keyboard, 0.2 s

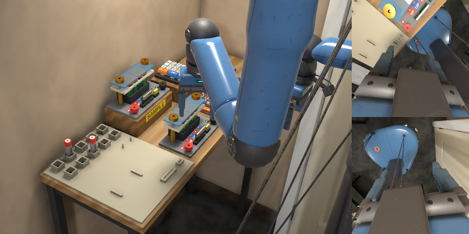R 363 777 1066, 0 100 0, 58 0 82, 94. L 78 703 978, 1 100 1, 100 -1 0, 70. Base. Camera 876, 2 60 80, 100 -3 0

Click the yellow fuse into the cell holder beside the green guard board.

L> a8 r1 s25 q3
